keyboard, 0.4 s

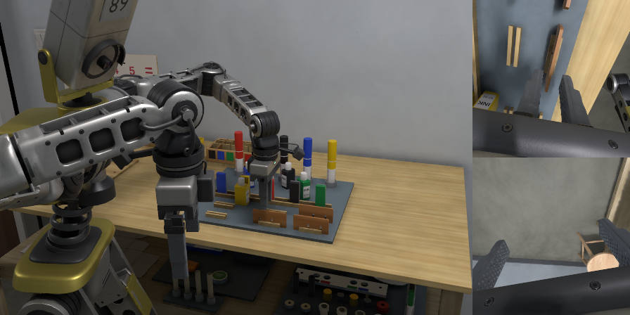R -86 397 629, 0 100 0, 6 0 100, 110. L 56 617 1190, -1 100 0, -36 0 -93, 22. Base. Camera 1524, -1 38 92, 100 4 0

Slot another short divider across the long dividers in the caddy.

L> f21 q1 l1
